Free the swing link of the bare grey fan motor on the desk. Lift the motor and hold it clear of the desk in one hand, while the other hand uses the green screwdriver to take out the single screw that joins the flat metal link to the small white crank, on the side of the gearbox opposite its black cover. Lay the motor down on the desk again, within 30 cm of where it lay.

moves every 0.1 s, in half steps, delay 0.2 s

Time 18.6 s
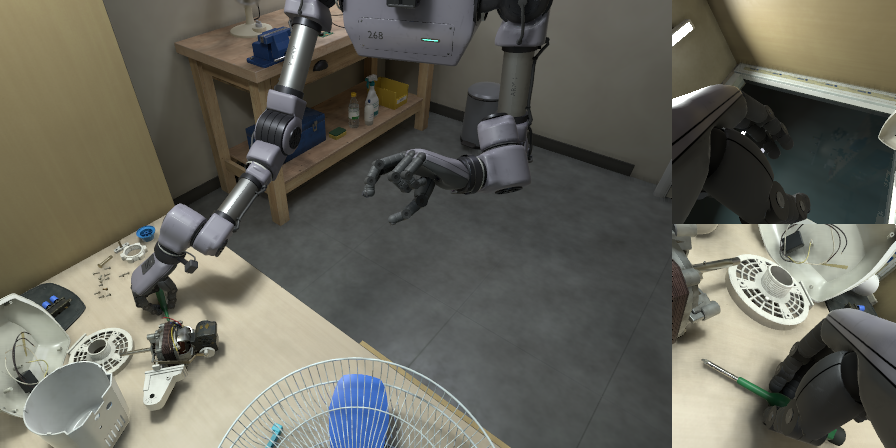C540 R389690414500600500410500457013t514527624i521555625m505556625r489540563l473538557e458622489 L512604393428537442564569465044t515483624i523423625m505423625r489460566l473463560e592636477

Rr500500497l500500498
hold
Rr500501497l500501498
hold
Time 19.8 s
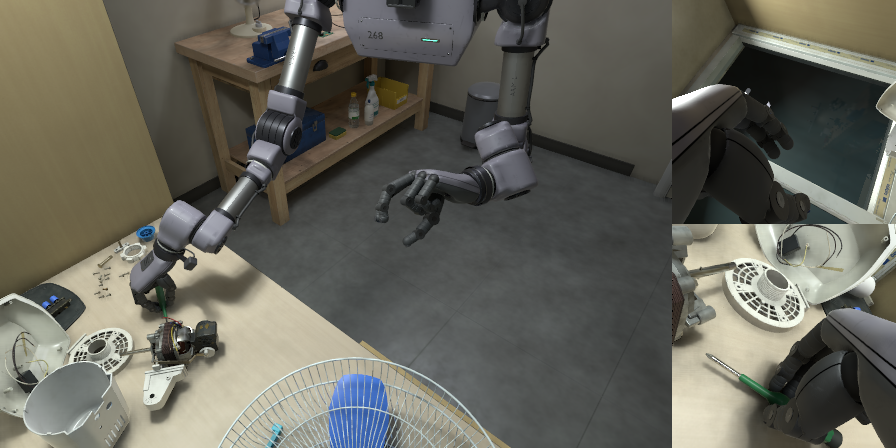C540 R389687414500600500410500457013t515528625i521556625m505557625r488542556l472540551e458623490 L519611381442548435570570489044t515483624i523423625m505423625r489460566l473463560e591636476

R501422510 L544522448514466499500
R503408514t501516496 L546518450514466501500
R507398513500502498500t501517495i499492497m500492496 L550514448512464501500
R515398507495504492500t501519494i499491496 L552510452508462503500
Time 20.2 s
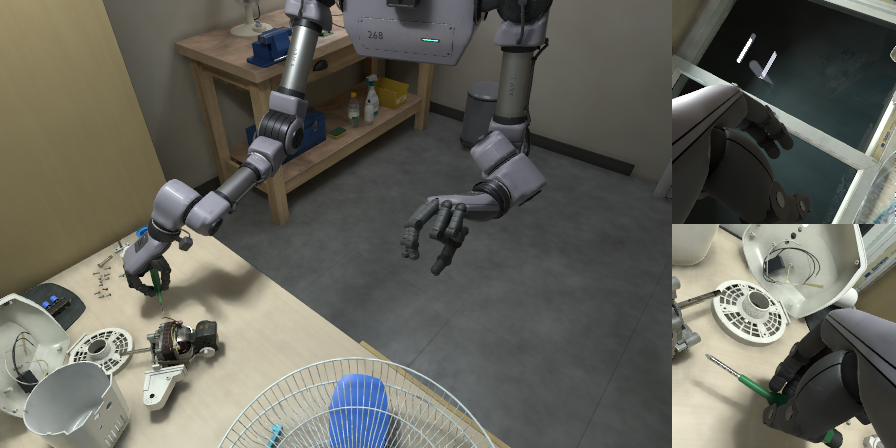C540 R390671417500600500410500457013t515528625i521556625m505557625r488543555l472541550e458626495 L529616369458557429570570515044t515483624i523423625m505423625r489460566l473463560e590636476

R522402498491508487500t501520494i499490496m500491495 L551506456504462504500
R531422487488512479500t501519494 L551502460502462504500
R538440477484516473500 L553496461500462506500
R540458471482518473500 L549488466495464506500
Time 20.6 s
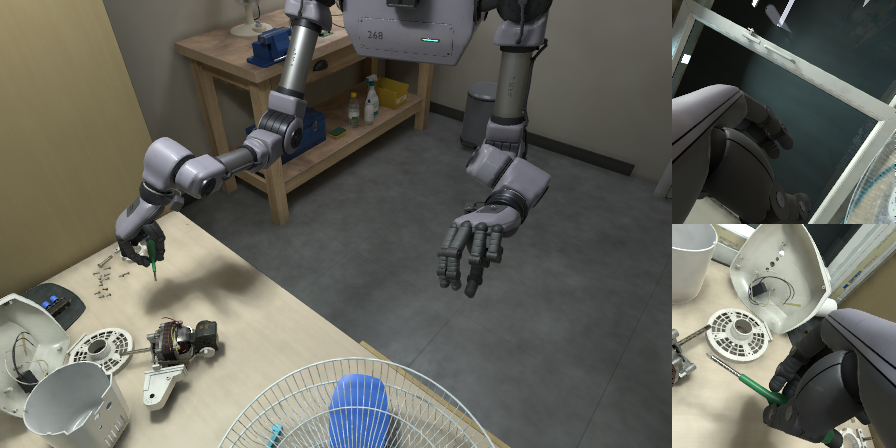C540 R395650416509599493408506462012t515529625i521555625m505556625r488543555l472541550e457625494 L541617359477560423561571536044t515483624i523423625m505423625r489460566l473463560e588636475

R542468470482518473500 L544480470491466507500
R540472471482516473500t500514497i500494498m500494498 L527464482483478507500
R538472469482516473500 L507450491473490510500
R540476471484516471500t500514496 L496442500469498511500
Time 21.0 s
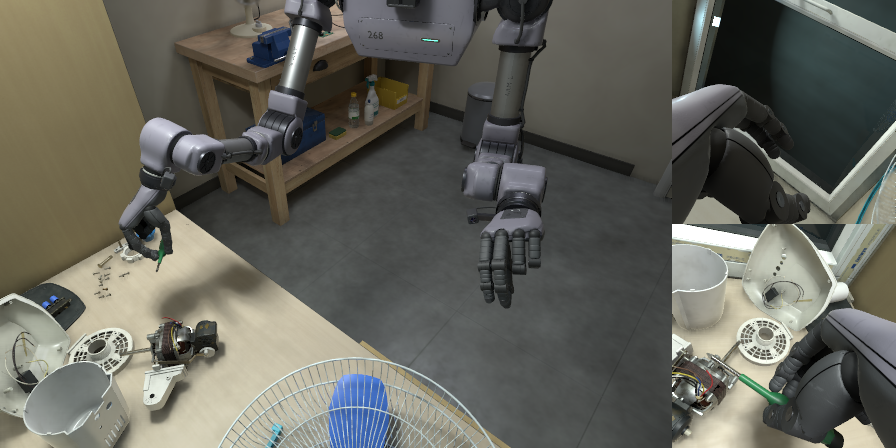C540 R405642409526594476406520473012t515528625i521555625m505556625r488543555l472541550e458623490 L551612352491553416547577543044t515483624i523423625m505423625r489460566l473463560e585636475

R542476472486516471500m500493497 L490438505467504511500
R542476470488516471500 L491436511465506511500
R542478470488516471500 L493440515467508511500
R542480474488516471500 L494440519467508511500
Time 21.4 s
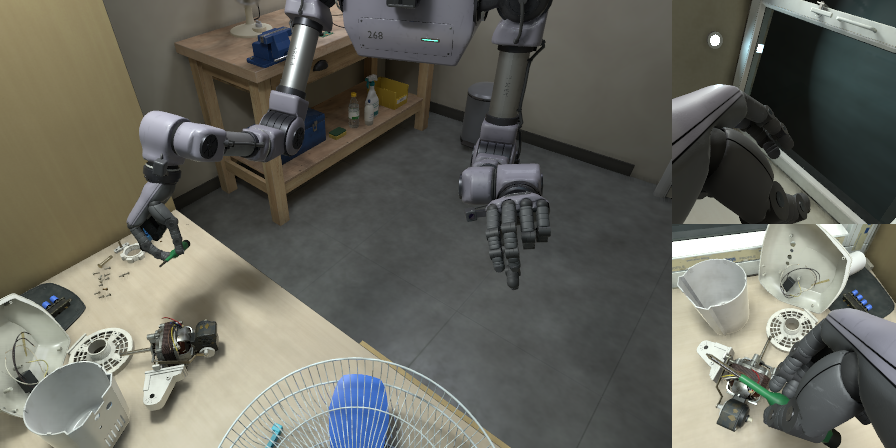C540 R414636402542582462409537481013t514529625i521555625m505557626r488543555l472541550e460622487 L549598353487529405541589522044t515483624i523423625m505423625r489460566l473463560e584636475

R542480474489516469500 L494440525465506511500
R540482475491516469500 L496442528467506511500
R542480474491516469500 L498444530467508511500
R544482474493516468500 L501446534465508511500
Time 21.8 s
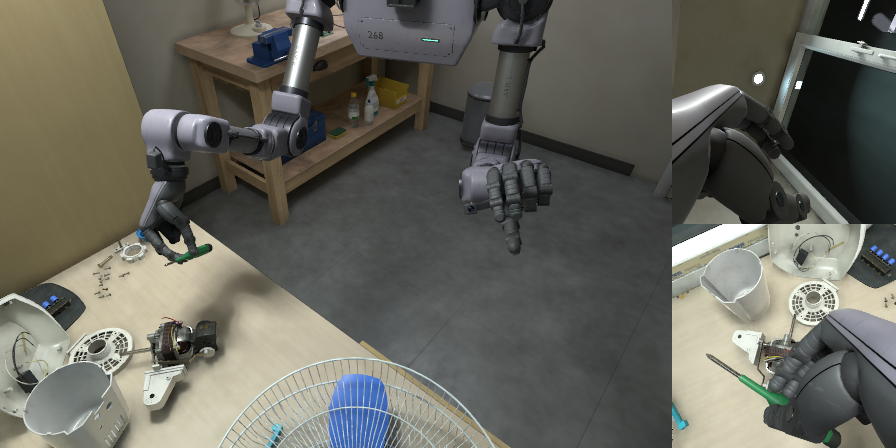C540 R424631396553568449418556488013t514529625i521555625m505557626r488543555l472541550e462621484 L548584358480504402533594497044t515483624i523423625m505423625r489460566l473463560e584636475

R544486476493516468500 L501448536465508511500
R542488478495514468500 L493456539469510509500
R544488478495514466500 L483466540472512502500
R542488478497514466500 L461486535479518492500
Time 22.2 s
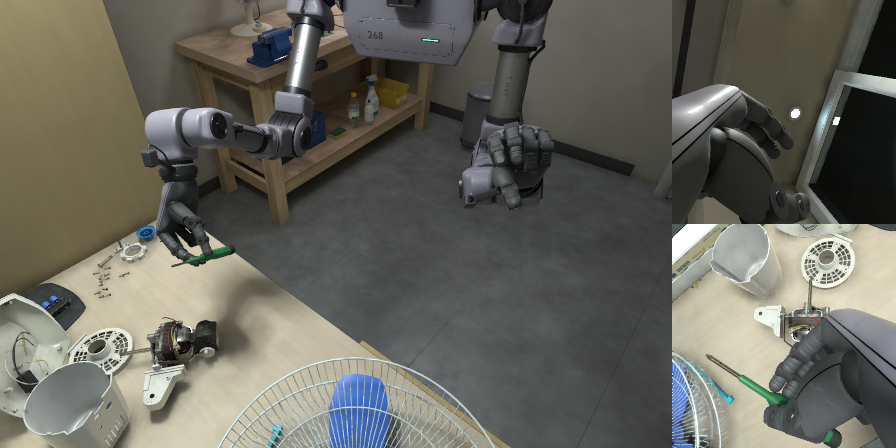C540 R434627390561551439433574494013t514529625i521555625m505557626r488543555l472541550e465620482 L547571366475477406525592471044t515483624i523423625m505423625r489460566l473463560e584636475

R542492478499514466500 L436506531488524481500
R544492478499514466500 L422524529496526474500
R545494482499512468500 L422532527500526474500
R545496484501512466500 L424538524504526472500
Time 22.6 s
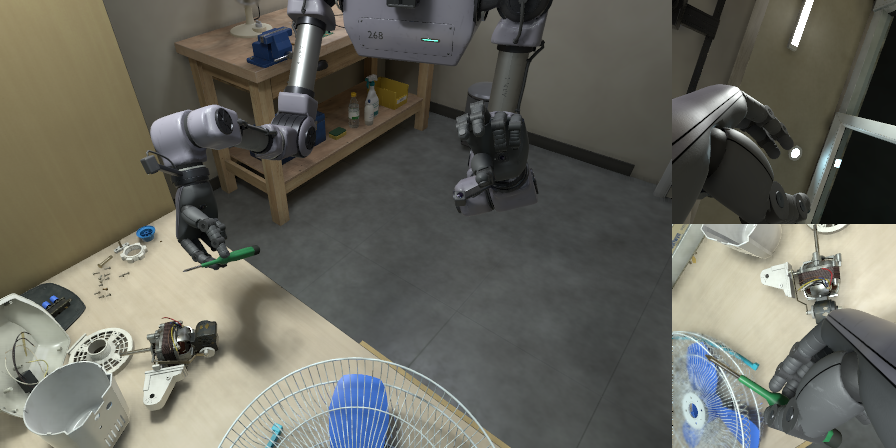C540 R444624385565534432454589499013t514529625i521555625m505557626r488543555l472541550e468620480 L534571374458472414530586458044t515483624i523423625m505423625r489460566l473463560e582636474

R543496482501512466500 L429544520508524471500
R545498482503510466500 L431550518510524471500
R545500486505510465500 L433556520512522473500
R545502488505508465500 L437560519516520473500
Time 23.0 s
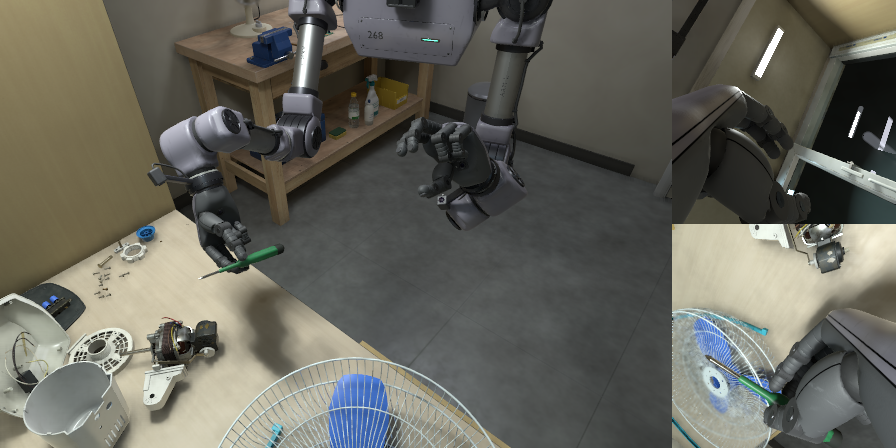C540 R454623381565517426478598504013t514529625i521555625m505557626r488543555l472541550e471620480 L518581380439486422539580455044t515483624i523423625m505423625r489460566l473463560e580636474

R545504488507508465500 L443564517518520470500
R545504488507508465500 L447566516518518470500
R543504488507506467500 L453566514518516472500
R544508492509504467500 L457568516520514472500
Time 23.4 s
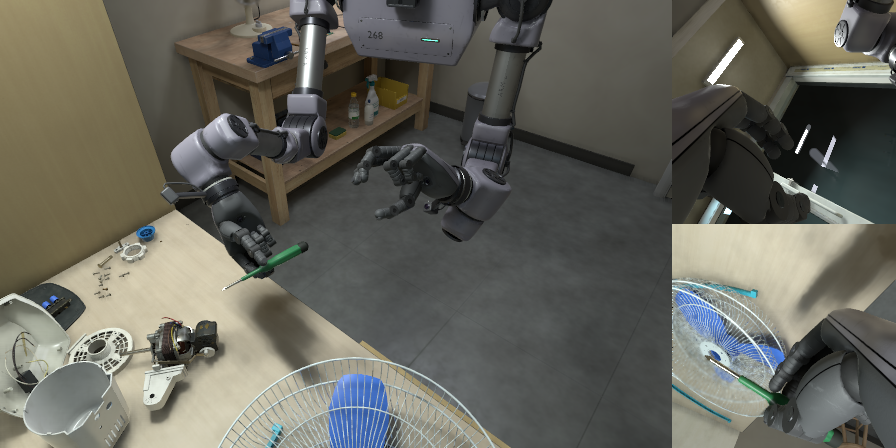C540 R464623378562504422505599509013t514529625i521555625m505557626r488543555l472541550e475621480 L504596384428509431550576458044t515483624i523423625m505423625r489460566l473463560e578636473

R544508492511504467500t501513497m500492496 L463568515520512472500
R538506495510502473500 L473558510518510476500
R526504496506500481500 L483540507513506485500
R512502497503500490500 L490522503507502491500
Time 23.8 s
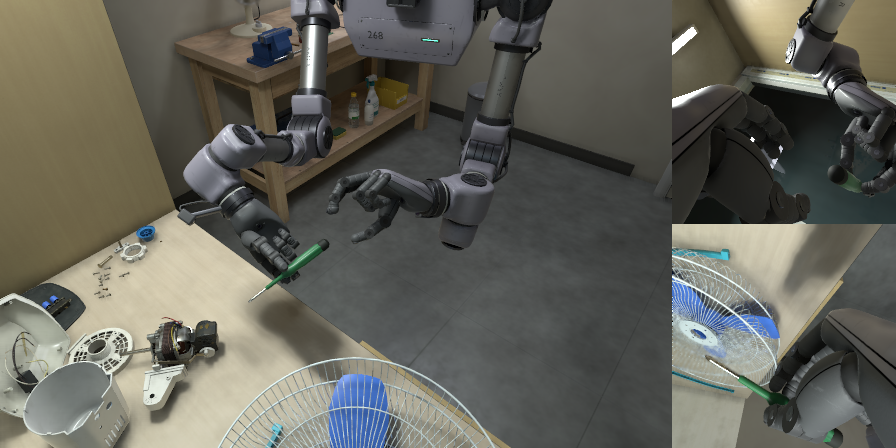C540 R473624376560496420529594516013t514528625i521555625m505556625r488543555l472541550e477621480 L496611388426532441560571463044t515483624i523423625m505423625r489460566l473463560e577636473

hold
R500500502
hold
hold
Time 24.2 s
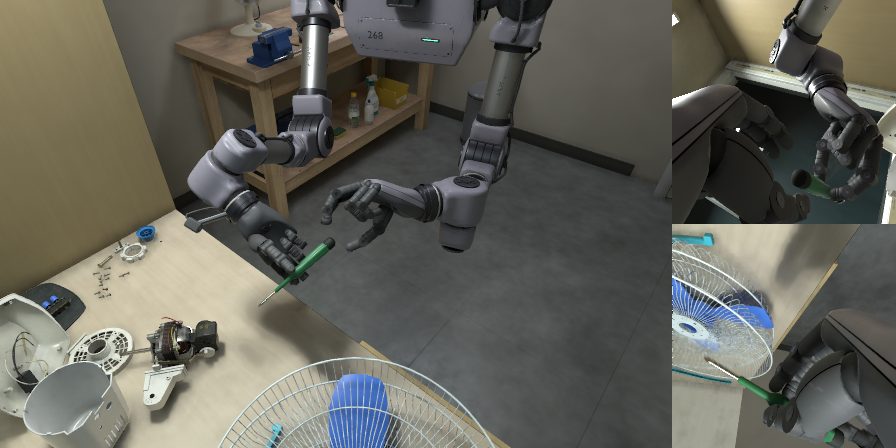C540 R475625376560494420533593518013t514528625i521555625m505556625r488543555l472541550e478622480 L495614388427537442563570465044t515483624i523423625m505423625r489460566l473463560e577636472

hold
L487506489498502502500
L472512478
L466514475500502502500
L468514475
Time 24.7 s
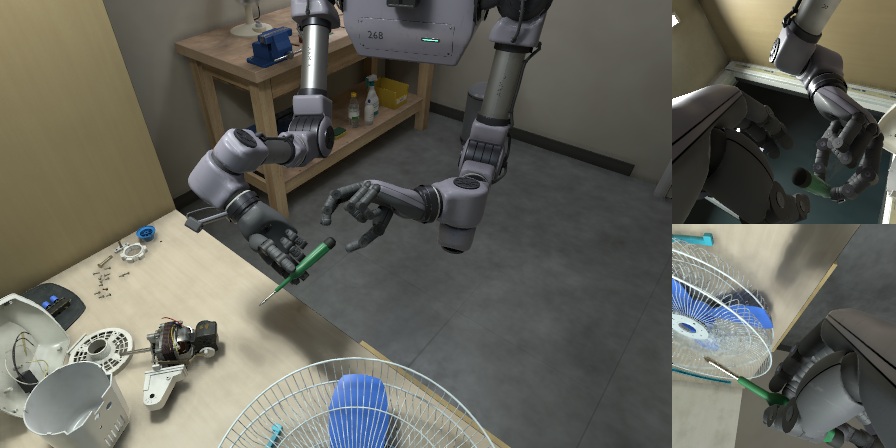C540 R475625376560494420533593518013t514528625i521555625m505556625r488543555l472541550e478622480 L493615387426536443562570464044t515483624i523423625m505423625r489460566l473463560e574635470

L472514476
L474512480
L483508489
hold
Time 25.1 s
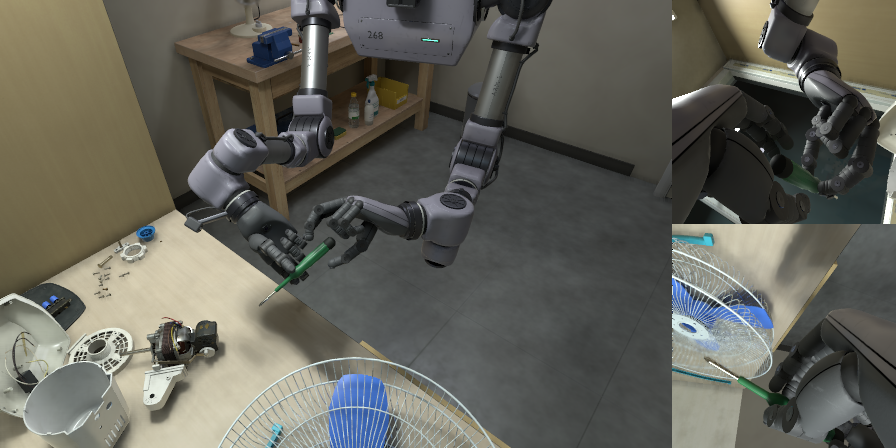C540 R475625376560494420533593518013t514528625i521555625m505556625r488543555l472541550e478622480 L486618381425536444561570464044t515483624i523423625m505423625r489460566l473463560e568633466

L502500500
hold
hold
hold
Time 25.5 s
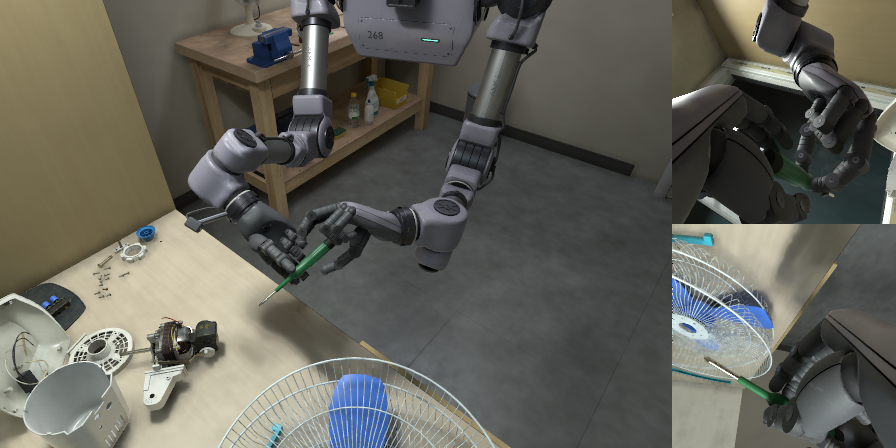C540 R475625376560494420533593518013t514528625i521555625m505556625r488543555l472541550e478622480 L485619380426536443561570464044t515483624i523423625m505423625r489460566l473463560e568633466

Rt502514496 Lt500497500i500503500m500503500
Lt500495500i500505500m500505500
hold
Lt500496500i500505500m500505500
Lt500497500i500505500m500505500
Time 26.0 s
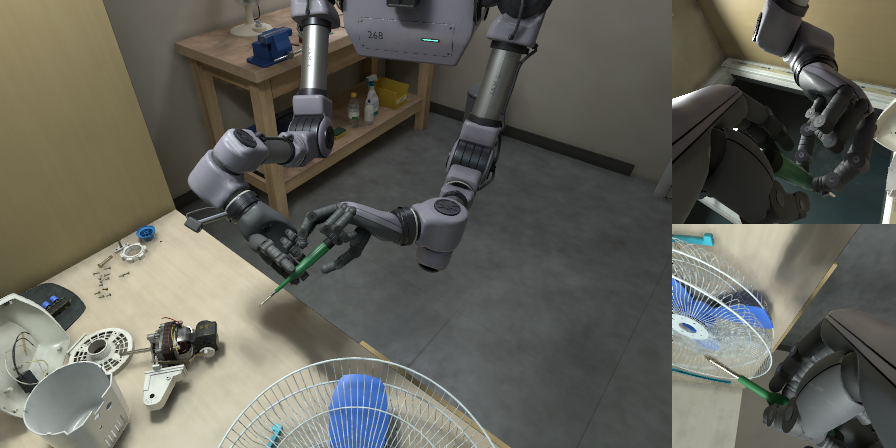C540 R475625376560494420533593518012t515528625i521555625m505556625r488543555l472541550e478622480 L485619380426536443561570464037t515480624i523427625m505427625r489460566l473463560e568633466

Lt500497500i500505500m500505500
Lt500497500i500505500m500505500
Lt500497500i500505500m500505500
Lt500496500i500505500m500505500
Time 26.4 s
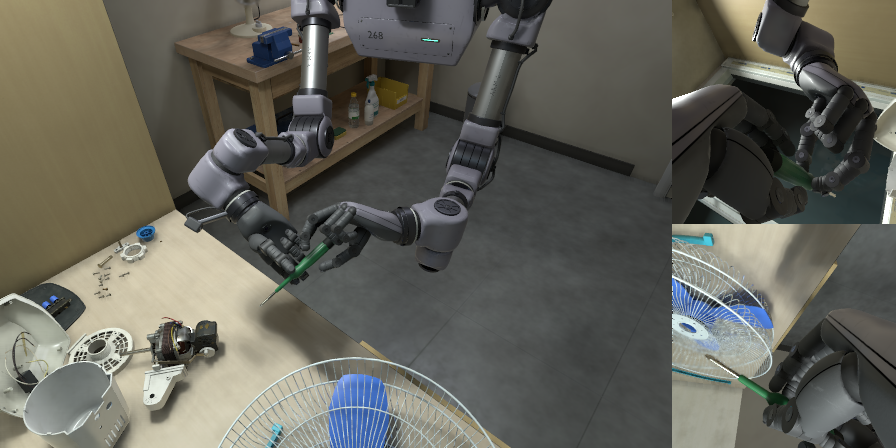C540 R475625376560494420533593518012t515528625i521555625m505556625r488543555l472541550e478622480 L485619380426536443561570464028t515476624i522433625m505433625r489460566l473463560e568633466

Lt500496500i500505500m500505500
Lt500496500i500505500m500505500
Lt500496500i500505500m500505500
Lt500496500i500505500m500505500
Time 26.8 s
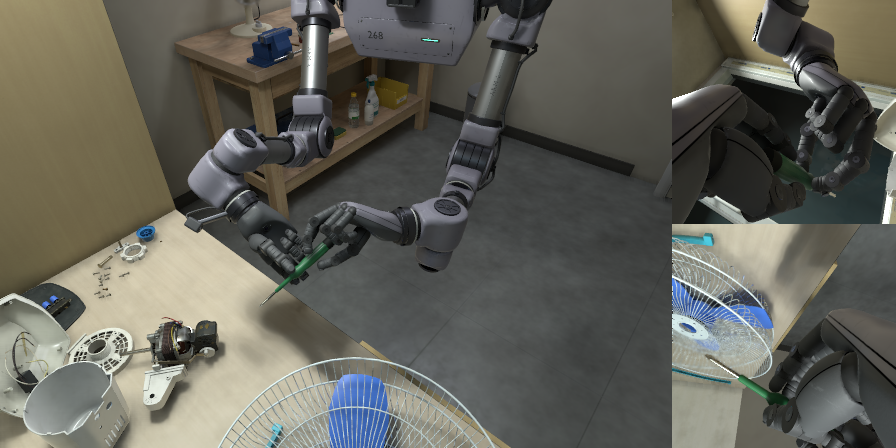C540 R475625376560494420533593518012t515528625i521555625m505556625r488543555l472541550e478622480 L485619380426536443561570464017t515472624i522439625m505439625r489460566l473463560e568633466

Lt500501500i500501500m500505500
Lt500499500i500502500m500501500
Lt501487496i499507497m500504497r500500499l500500498
Lt502477492i499511495m500508495r500500497l500500497
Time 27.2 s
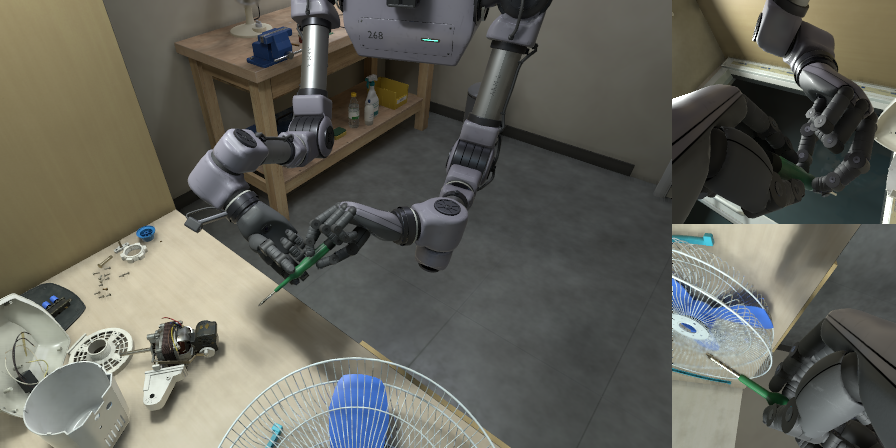C540 R475625376560494420533593518012t515528625i521555625m505556625r488543555l472541550e478622480 L485619380426536443561570464013t515471625i521442626m505444626r489460566l473463560e568633466

R500500500 Lt502477492i499512495m500509495
Lr500500497l500500497
Lt502480493r500500497
Lr500500497l500500498
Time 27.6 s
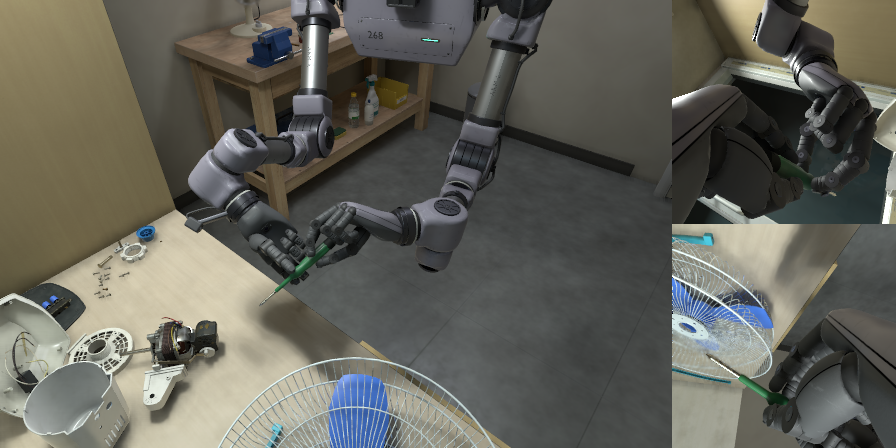C540 R475625376560494420533593518012t515528625i521555625m505556625r488543555l472541550e478622480 L485619380426536443561570464009t515468624i521443625m505444625r489460563l473463557e568633466

Lr500500497l500500498
Rt500514496i499493497
Lr500499497l500499498
hold
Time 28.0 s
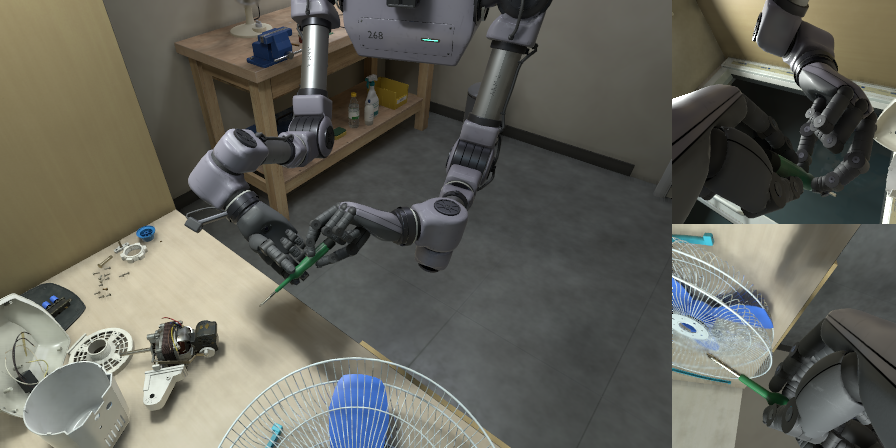C540 R475625376560494420533593518012t515528625i521555625m505556625r488543555l472541550e478622480 L485619380426536443561570464009t515467624i521443625m505444625r489460559l473463554e568633466

hold
Lr500499499l500499498
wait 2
Rt500507498i500497499m500496498 Lr500499499l500499499
Rt501500500i500499500m500499500
Rt500499500i500501500m500501500
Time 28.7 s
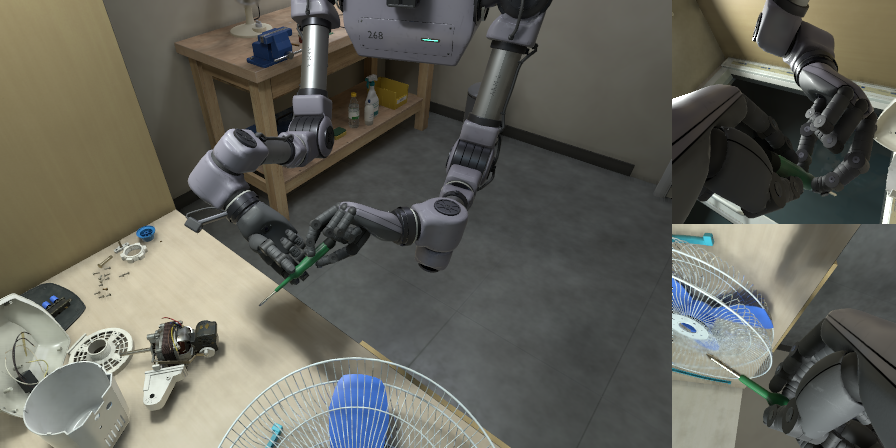C540 R475625376560494420533593518012t514528625i521555625m505556625r488543555l472541550e478622480 L485619380426536443561570464009t515467624i521443625m505444625r488458557l472461551e568633466

hold
Ri500501500m500501500
Rt500499500i500501500m500502500
Rt500496500i501505500m500505500r500500501
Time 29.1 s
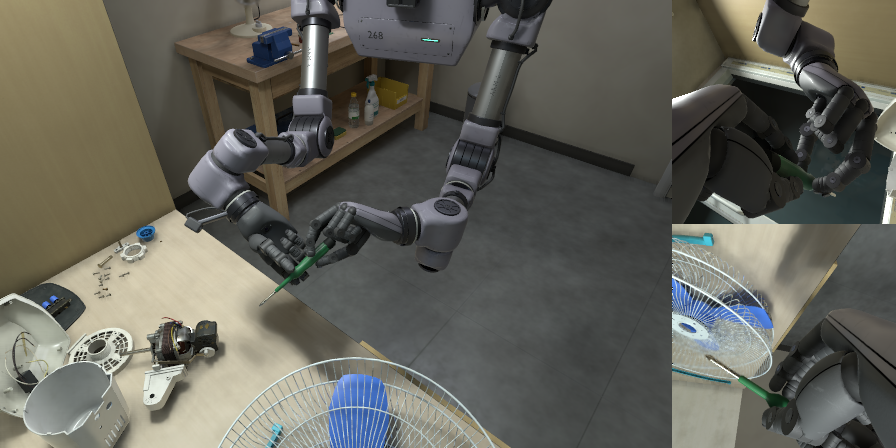C540 R475625376560494420533593518016t514526625i521556625m505557625r488543555l472541550e478622480 L485619380426536443561570464009t515467624i521443625m505444625r488457556l472460550e568633466

Rt500493499i501512500m500511500r500498505l500499504
Rt501493499i501514500m500513500r500497506l501497505
Rt501496500r500498507l501498506
Rt501500500r500499505l500499505
